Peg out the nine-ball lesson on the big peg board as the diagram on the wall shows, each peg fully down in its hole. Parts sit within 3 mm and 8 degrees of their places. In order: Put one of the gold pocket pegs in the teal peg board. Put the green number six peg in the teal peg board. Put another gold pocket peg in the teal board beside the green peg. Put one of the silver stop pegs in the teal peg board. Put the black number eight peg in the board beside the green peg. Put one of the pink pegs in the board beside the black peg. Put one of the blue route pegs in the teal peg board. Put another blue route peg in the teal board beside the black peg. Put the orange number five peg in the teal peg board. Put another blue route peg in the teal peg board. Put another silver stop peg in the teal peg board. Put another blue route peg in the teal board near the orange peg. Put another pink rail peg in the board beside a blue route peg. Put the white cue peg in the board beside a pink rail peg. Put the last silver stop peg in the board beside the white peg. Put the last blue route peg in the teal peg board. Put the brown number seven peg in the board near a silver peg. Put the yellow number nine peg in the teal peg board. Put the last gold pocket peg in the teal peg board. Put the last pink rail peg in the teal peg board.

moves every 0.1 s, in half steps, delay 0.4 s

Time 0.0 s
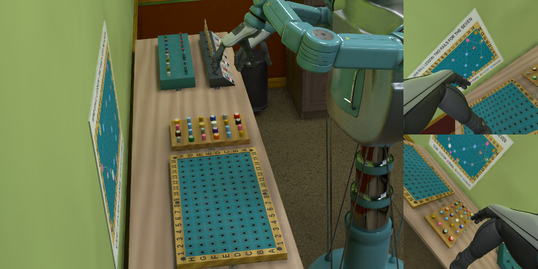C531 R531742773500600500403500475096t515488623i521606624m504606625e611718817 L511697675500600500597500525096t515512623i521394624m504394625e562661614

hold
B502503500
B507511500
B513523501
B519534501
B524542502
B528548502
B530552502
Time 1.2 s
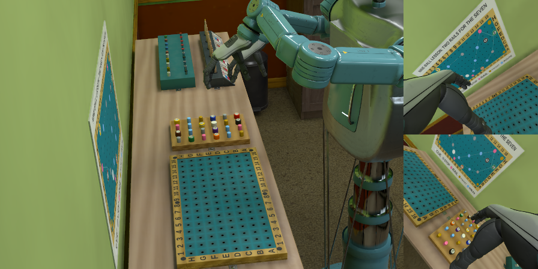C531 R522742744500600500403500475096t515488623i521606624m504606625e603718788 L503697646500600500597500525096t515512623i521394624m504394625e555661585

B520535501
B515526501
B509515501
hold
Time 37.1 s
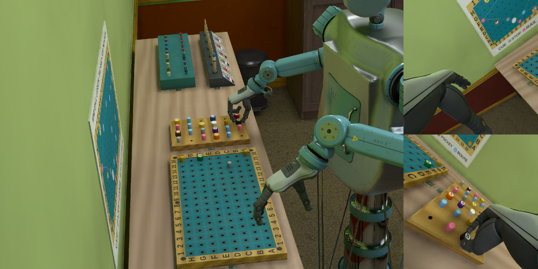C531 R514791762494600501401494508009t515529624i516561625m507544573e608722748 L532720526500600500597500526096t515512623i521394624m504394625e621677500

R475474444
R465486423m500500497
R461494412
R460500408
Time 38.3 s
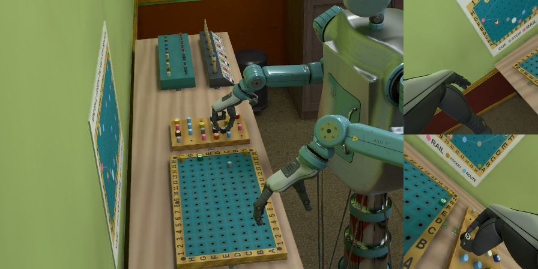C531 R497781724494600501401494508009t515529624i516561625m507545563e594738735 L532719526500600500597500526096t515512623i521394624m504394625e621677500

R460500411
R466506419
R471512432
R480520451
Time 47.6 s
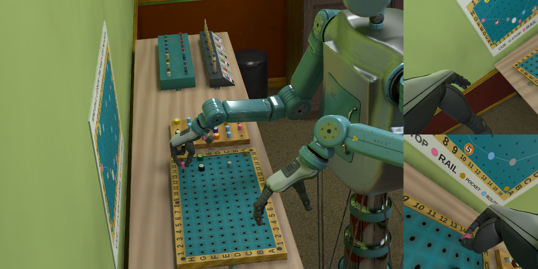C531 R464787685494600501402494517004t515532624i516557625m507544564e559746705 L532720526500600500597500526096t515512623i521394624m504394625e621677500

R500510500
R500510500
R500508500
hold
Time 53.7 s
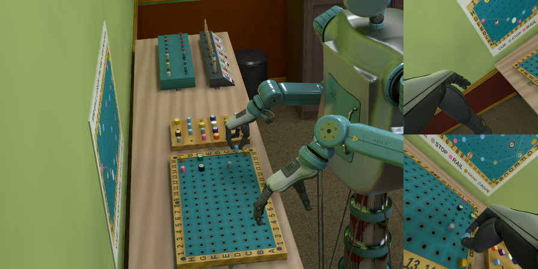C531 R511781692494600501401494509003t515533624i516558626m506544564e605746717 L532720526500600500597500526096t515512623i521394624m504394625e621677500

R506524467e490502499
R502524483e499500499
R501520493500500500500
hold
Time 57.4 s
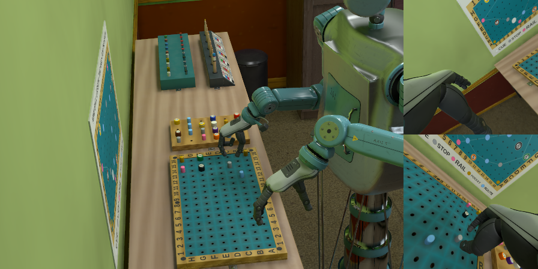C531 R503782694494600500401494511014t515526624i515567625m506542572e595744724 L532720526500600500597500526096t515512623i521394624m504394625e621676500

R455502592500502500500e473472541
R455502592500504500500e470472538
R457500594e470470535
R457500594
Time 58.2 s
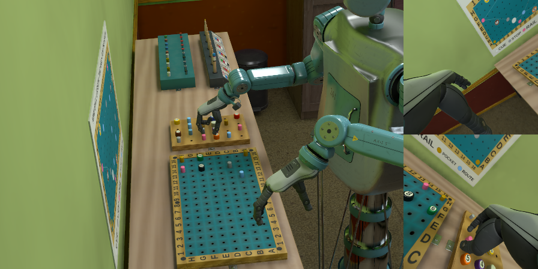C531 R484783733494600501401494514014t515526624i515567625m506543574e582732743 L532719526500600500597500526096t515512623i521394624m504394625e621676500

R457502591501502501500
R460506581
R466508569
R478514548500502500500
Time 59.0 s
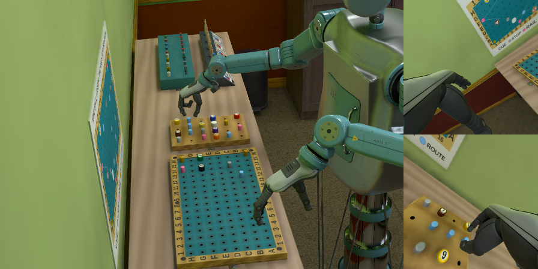C531 R468784767494600500402494517014t515526624i515567625m506543574e563722748 L532720526500600500597500526096t515512623i521394624m504394625e621676500

hold
R500514500t500505500i500495500
R500526500
R500526500t500505500i500495500
R500518500t500505500i500495500
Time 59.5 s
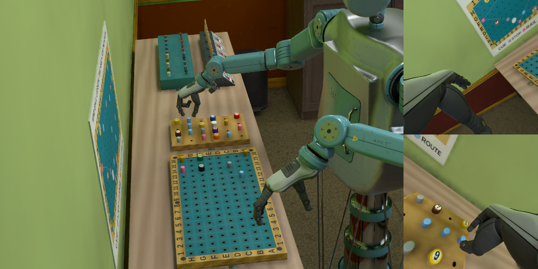C531 R467786769494600501402494517014t515526624i515567625m506543574e561722747 L532720526500600500597500526096t515512623i521394624m504394625e621676500

Rt500505500i500495500
Rt500505500i501494500
Rt500502499i500497499
R500500500t501506498i501494498m500500498
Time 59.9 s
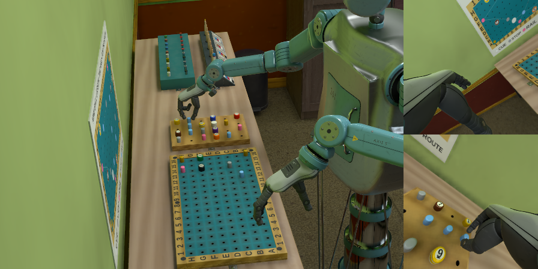C531 R467790769494600501402494517006t515531624i515562626m506543574e559724745 L532720526500600500597500526096t515512623i521394624m504394625e621676500

R500490500t501507497i501493497m500500497
R500474500t501509498i501492498m500500497
R501462496m500500497
R502458486m500500497
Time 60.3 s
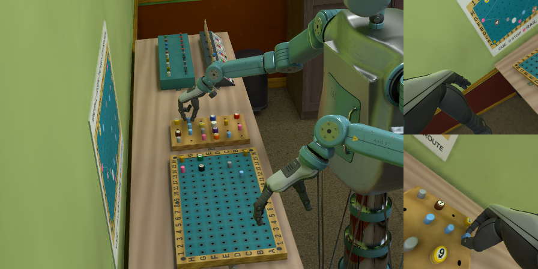C531 R467791769494600501402494517003t515533625i516559626m506543574e559724745 L532720526500600500597500526096t515512623i521394624m504394625e621676500

R506462464m500500497
R511472439
R514486415m500500497
R515496399
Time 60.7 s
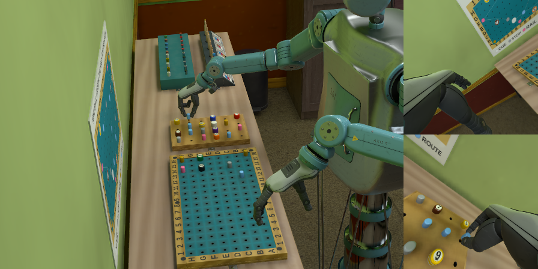C531 R467784768494600501402494517002t515534625i516559626m506544570e562722748 L532720526500600500597500526096t515512623i521394624m504394625e621676500

R515500393
R516502392m500500497
R516500392
R516502392
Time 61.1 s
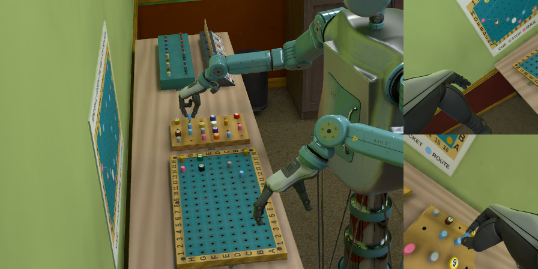C531 R470780751494600501402494517002t515534625i516559626m506544566e568725747 L532720526500600500597500526096t515512623i521394624m504394625e621676500

R516500392
R516500392
R516500392
R517502393
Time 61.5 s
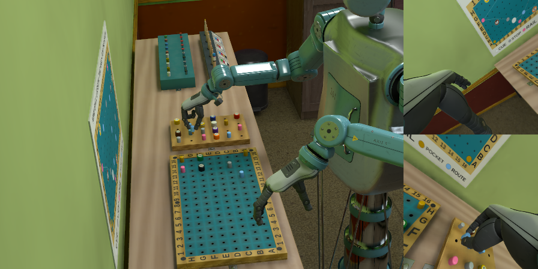C531 R473780729494600501402494518002t515534625i516559626m506544564e571733740 L532719526500600500597500526096t515512623i521394624m504394625e621676500

R517500393
R516500392
R516500392
R516502395
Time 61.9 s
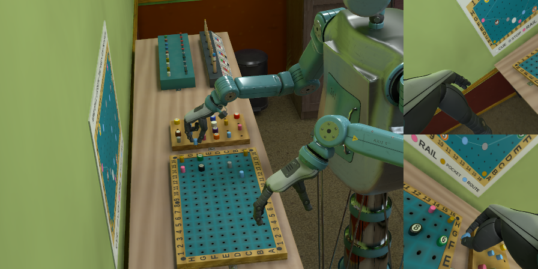C531 R476780706494600501402494518002t515534625i516559626m506544564e570740730 L532720526500600500597500526096t515512623i521394624m504394625e621676500

R514506409
R510512425
R508520447
R506524467
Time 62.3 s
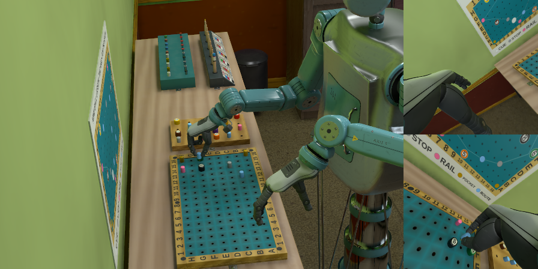C531 R479780683494600501402494518002t515534625i516559626m506544564e569746716 L532720526500600500597500526096t515512623i521394624m504394625e621676500

R504524484
R501520493
R501512499
hold
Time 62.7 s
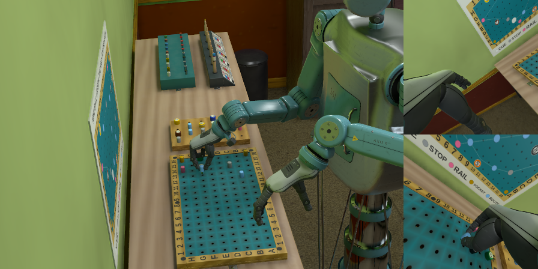C531 R481784671494600501402494517002t515534625i516559626m506544564e568748707 L532720526500600500597500526096t515512623i521394624m504394625e621676500

hold
R500500500
hold
R500502500
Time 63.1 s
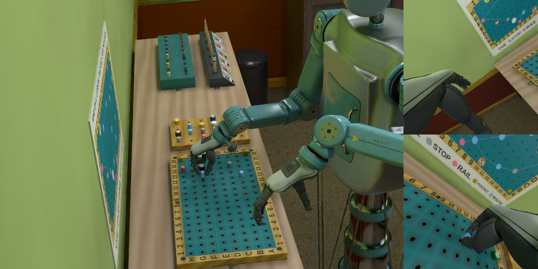C531 R481787670494600501402494517002t515534625i516559626m506544564e569749707 L532720526500600500597500526096t515512623i521394624m504394625e621676500

R500506500
R499508501
R500506500
R500506500
R500506500
R500508500
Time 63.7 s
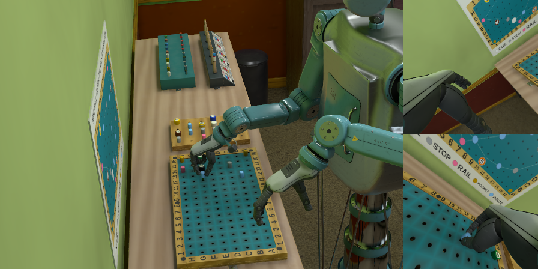C531 R481788670494600501402494517002t515534625i516559626m506544564e569749707 L532720526500600500597500526096t515512623i521394624m504394625e621676500

R500510500
R500510500
R500506500
hold
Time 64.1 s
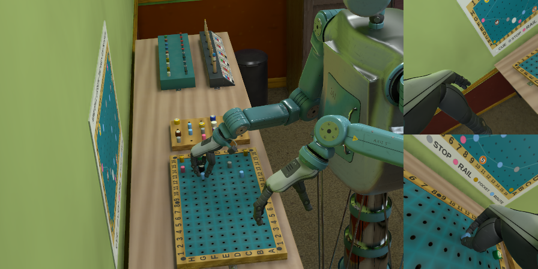C531 R481789670494600501402494517002t515534625i516559626m506544564e569749707 L532720526500600500597500526096t515512623i521394624m504394625e621676500

hold
Rt501507498m500501500
R500502500t500503499i500496499
Rt500499500i500501500m500499500e496498507
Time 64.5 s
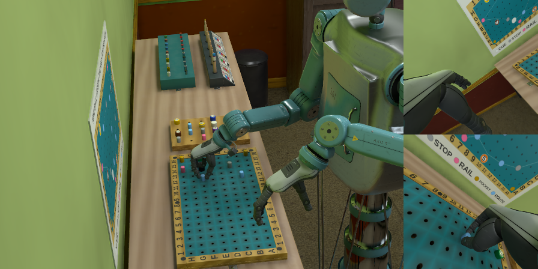C531 R481790670494600501402494517002t515534625i516559626m506544564e569749706 L532720526500600500597500526096t515512623i521394624m504394625e621676500

R500502500m500499500
Rt500499500i500502500
R500492500t500498500i500502500
R499480501t500497500i499503500
R500470506t500492500i499508500m500499503
R502466515t500492499i499509499m500500507
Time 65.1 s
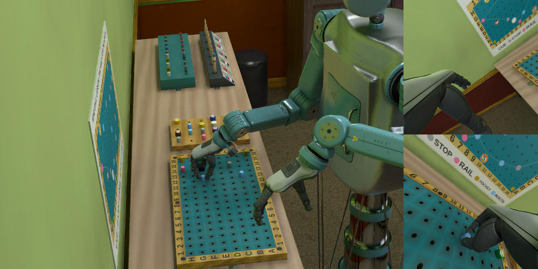C531 R481791670494600501402494517005t515532625i516561626m507544564e569749707 L532720526500600500597500526096t515512623i521394624m504394625e621676500

R507470537i500506499m500500506
R511478562
R514488587t500499500m500500502
R518496604m500500502
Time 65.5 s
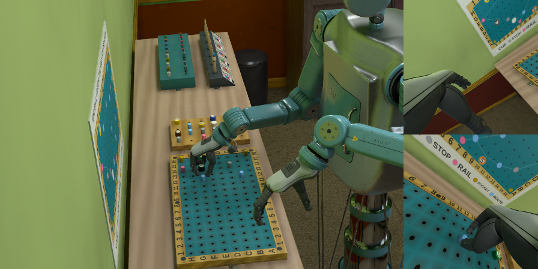C531 R481786671494600501402494517012t515527625i515566626m507543565e569748709 L532720526500600500597500526096t515512623i521394624m504394625e621676500

R520502611m500500502
R518502613m500500502
R518502613m500500502
R520502614e538454574
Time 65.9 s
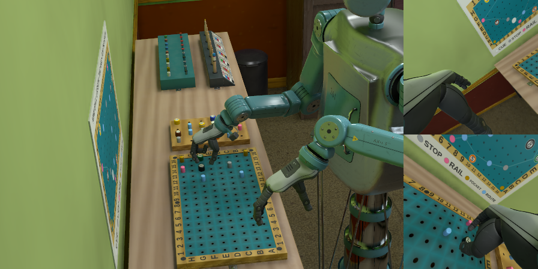C531 R484782686494600501402494517019t515523624i515570625m507543571e574745721 L532720526500600500597500526096t515512623i521394624m504394625e621676500

R520502614e536450569
R518504610m500501501e535450560
R516506597
R513510577
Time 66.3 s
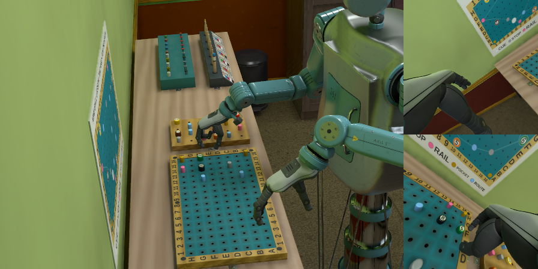C531 R488783709494600500402494517019t515523624i515570625m507543573e583737737 L532720526500600500597500526096t515512623i521394624m504394625e621676500

R509514552
R505514530
R503510514
hold
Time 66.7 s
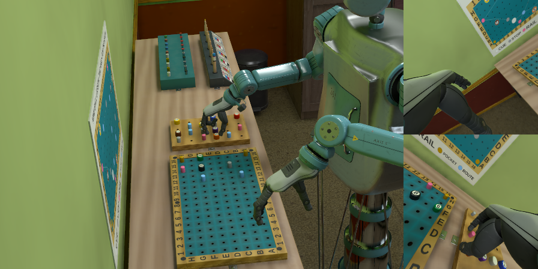C531 R492784731494600500402494517019t515523624i515570625m507544574e589728747 L532719526500600500597500526096t515512623i521394624m504394625e621676500

hold
hold
R499514499t500504500i500496500
R499528499
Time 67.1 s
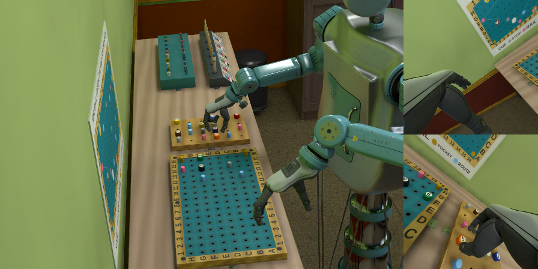C531 R493786737494600501402494517019t515523624i515570625m507544574e590727748 L532720526500600500597500526096t515512623i521394624m504394625e621676500

R500528500t500504500i500496500
R500518500t500504500i500496500
Ri500496500
Rt500503500i500496500
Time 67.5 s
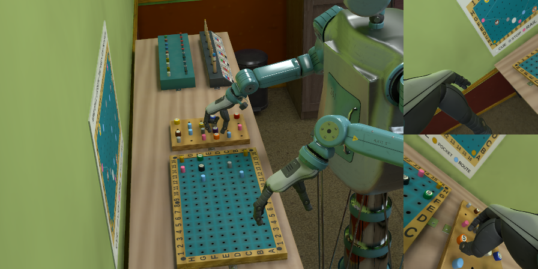C531 R493789737494600501402494517015t515526624i515568625m507544574e590728747 L532720526500600500597500526096t515512623i521394624m504394625e621676500

R500500500t500504500i500495500
R500498500t500501500i500498500
R500488500t501504499i501495499m500500498
R500476500t501506498i501494498m500500497
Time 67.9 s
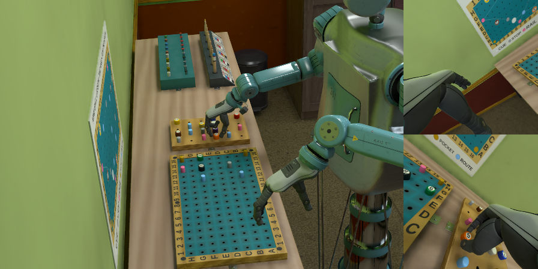C531 R493791737494600501402494517010t515529624i515564625m507544574e590729746 L532720526500600500597500526096t515512623i521394624m504394625e621676500

R501464496t501509498i501492498m500500497
R504456487m500500497
R513462466m500500497
R523474443m500500497
R530486421t500507498m500500497
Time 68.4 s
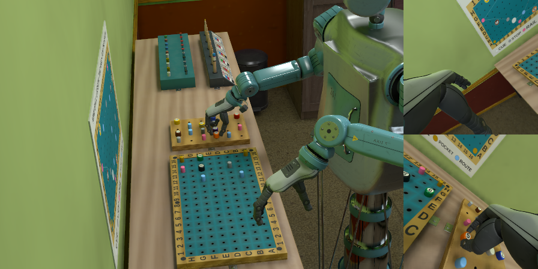C531 R493788736494600501402494517008t515530624i515562625m507544572e590728747 L532720526500600500597500526096t515512623i521394624m504394625e621676500

R533494408
R536500405m500500497
R536502405e514534458
R536500405m500500497
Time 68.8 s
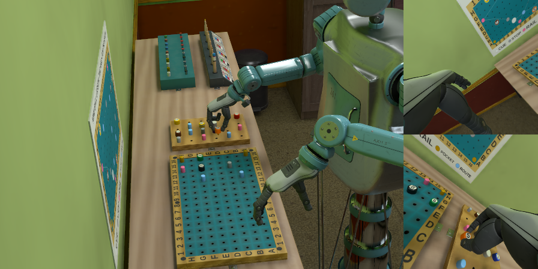C531 R496781728494600501402494517008t515530624i515563626m507544569e593730745 L532720526500600500597500526096t515512623i521394624m504394625e621676500

R536500405
R535500404
R535500404
R536502405
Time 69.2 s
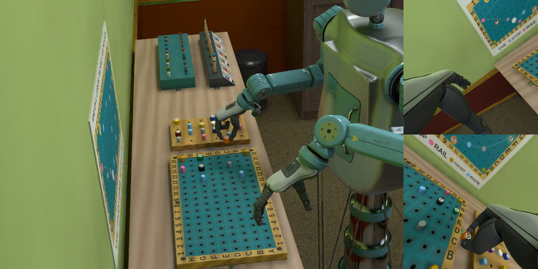C531 R504781708494600501402494517008t515530624i515562626m507544565e596738735 L532720526500600500597500526096t515512623i521394624m504394625e621677500

R536502405e509526437
R536500405e508522436
R535500407e508520436
R532506415e494514456
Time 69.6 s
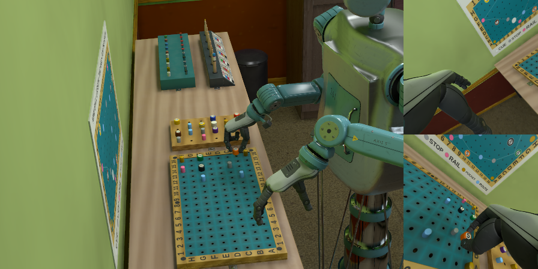C531 R511781688494600501402494518008t515530624i515562626m507544564e599745722 L532719526500600500597500526096t515512623i521394624m504394625e621677500

R527514430e488508475
R518520451e484504491
R512524470e482502502
R507524484e488502508
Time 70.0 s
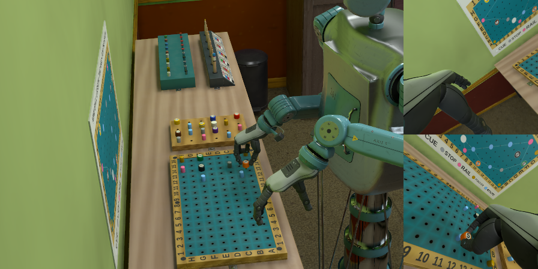C531 R518781668494600501402494518008t515530624i515562626m507544564e600749710 L532720526500600500597500526096t515512623i521394624m504394625e621677500

R503520494
R501510499
hold
hold
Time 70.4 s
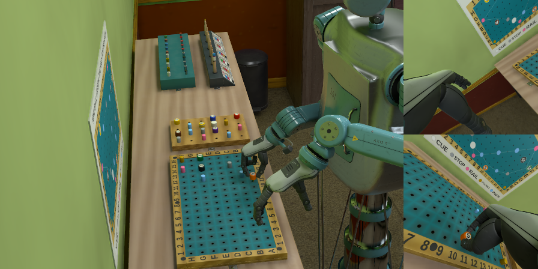C531 R522785658494600501402494518008t515530624i515562626m507544564e596750709 L532720526500600500597500526096t515512623i521394624m504394625e621677500

hold
R499502501
R499506501
R499508501
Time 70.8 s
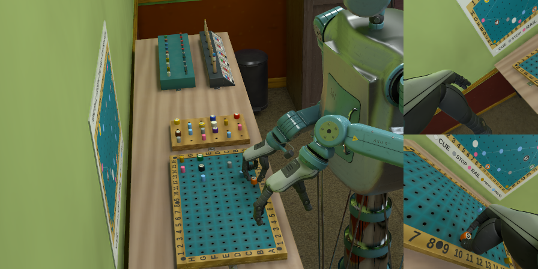C531 R522787658494600501402494517008t515530624i515562626m507544564e597750709 L532719526500600500597500526096t515512623i521394624m504394625e621677500

R500508500
R500506500
R500506500
R500508500
R500510500
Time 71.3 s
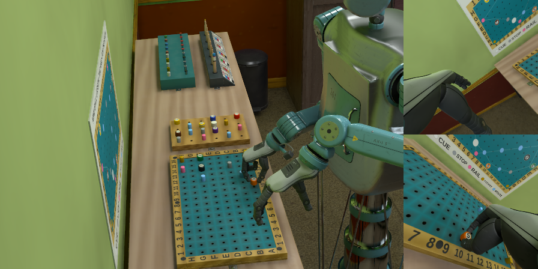C531 R522788658494600501402494517008t515530624i515562626m507544564e597750710 L532720526500600500597500526096t515512623i521394624m504394625e621677500

R500510500
R500506500
hold
hold
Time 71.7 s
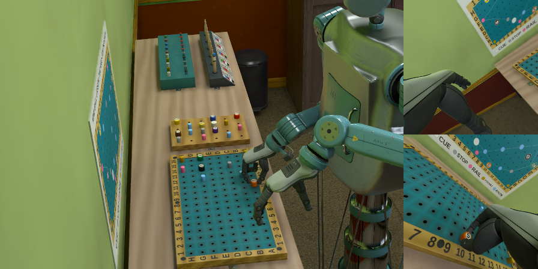C531 R522790658494600501402494517008t515530624i515562626m507544564e597750710 L532720526500600500597500526096t515512623i521394624m504394625e621677500

R500502500t500505499i501494498
R500504500t500501500i500498500
R500504500t500499500i500501500
R500500500t500499500i500502500
R500492500t500498500i500502500
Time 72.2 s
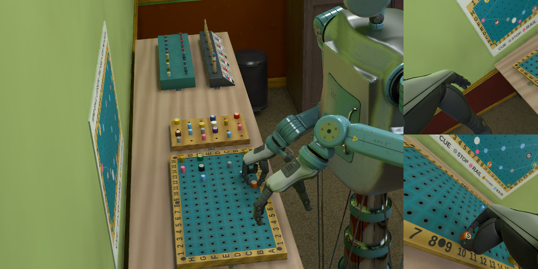C531 R522791658494600501402494517008t515530624i515562626m507544564e597749710 L532720526500600500597500526096t515512623i521394624m504394625e621677500

R500482500t500498500i500503500
R496470504t500495500i500506500m500500502
R492464512500498500500t500497500i500505500
R481468532501496501500i500503500m499500506
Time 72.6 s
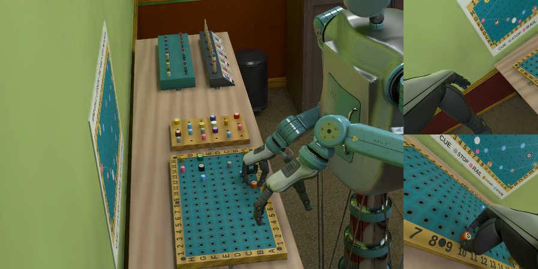C531 R522791658494600501402494517011t515528624i515564626m507544564e597749710 L532720526500600500597500526096t515512623i521394624m504394625e621677500

R471478555500496500500m499500506
R459488576500496500500m499500506e476480567
R451496591500494500500m500500502e470470579
R445500597m500500502e473464579
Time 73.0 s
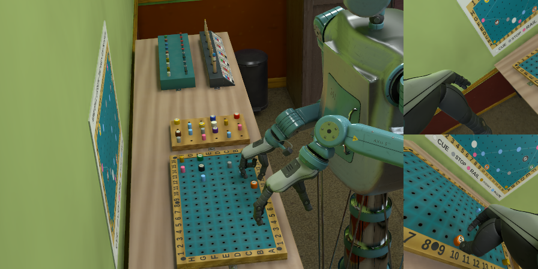C531 R520784661494600501401494516017t515525624i515570626m507544567e596749712 L532720526500600500597500526096t515512623i521394624m504394625e621677500

R444500598500496500500m500500502
R446500600500494500500
R447500598m500500502
R447500598500496500500
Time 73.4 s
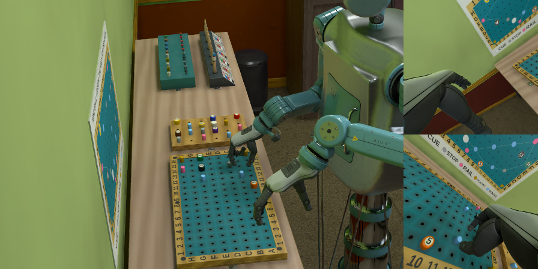C531 R511783679494600501401494513017t515524624i515570626m506544572e591744727 L532719526500600500597500526096t515512623i521394624m504394625e621676500

R445500597501496501500
R445500597501494501500
R445502597
R447502598500496500500e466446545
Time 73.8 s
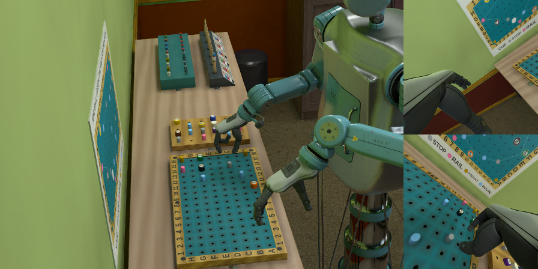C531 R499783700494600500401494509017t515524624i515570626m506543574e586734741 L532720526500600500597500526096t515512623i521394624m504394625e621676500

R447500598500494500500e463446540
R445500597500494500500e460448531
R445500597500496500500
R445500597500496500500
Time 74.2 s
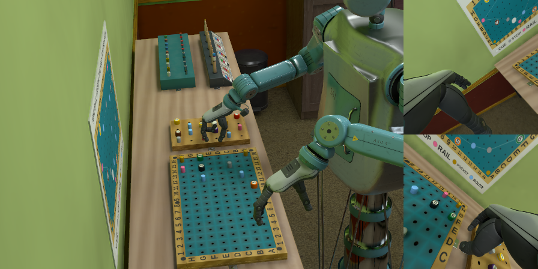C531 R488783721494600500400494506017t515524624i515570626m506543574e580724751 L532720526500600500597500526096t515512623i521394624m504394625e621677500

R448502594500496500500
R454504585
R463508569501498501500
R475512548
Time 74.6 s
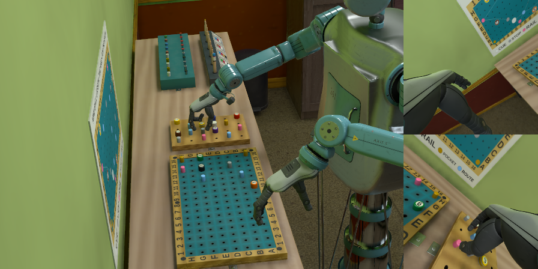C531 R477783741494600500400494502017t515524624i515570626m506543574e571713756 L532719526500600500597500526096t515512623i521394624m504394625e621676500

R487516526
R495512512
hold
hold
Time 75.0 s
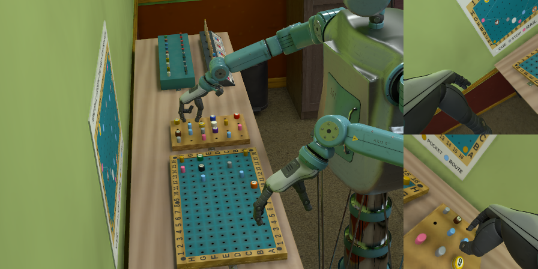C531 R469785756494600500400494500017t515524624i515570626m506543574e563711755 L532720526500600500597500526096t515512623i521394624m504394625e621676500

hold
R500514500t501505500i500493500
R501526499
R501526499t500505500i500493500
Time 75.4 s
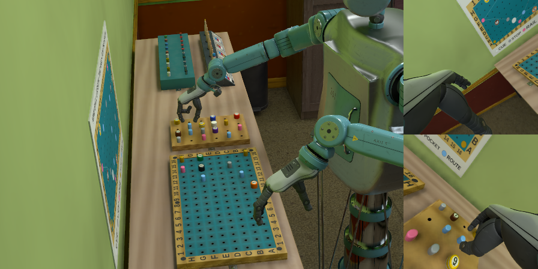C531 R468786758494600500400494500017t515524624i515570626m506543574e561713754 L532720526500600500597500526096t515512623i521394624m504394625e621676500

R499518499t500504500i501493500
Rt500504500i501493500
Rt500504500i501493500
Rt500505500i501493499
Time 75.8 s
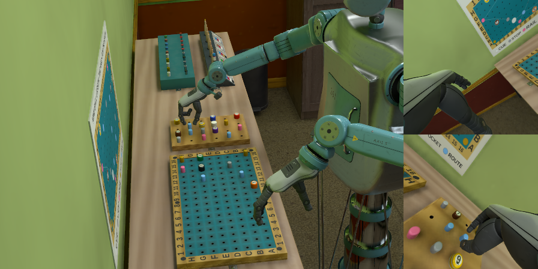C531 R468790757494600500400494500010t515529624i515564626m506544574e561715752 L532720526500600500597500526096t515512623i521394624m504394625e621676500

R501498501t500503499i500495498m500500499
R501488501t501506498i501493497m500500497
R500476500t501507497
R501464496t500509498i501491498m500500497
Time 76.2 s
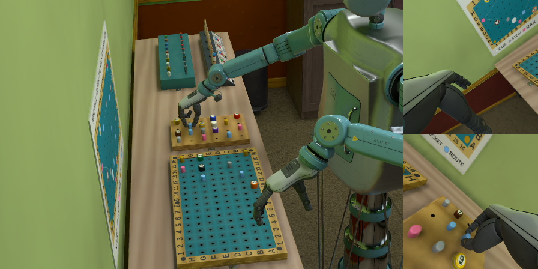C531 R468791757494600500400494500004t515532625i516558627m506544574e560716751 L532720526500600500597500526096t515512623i521394624m504394625e621676500

R504456487m500500497
R511462464
R518472440t501509498m500500497
R527486418m500500497
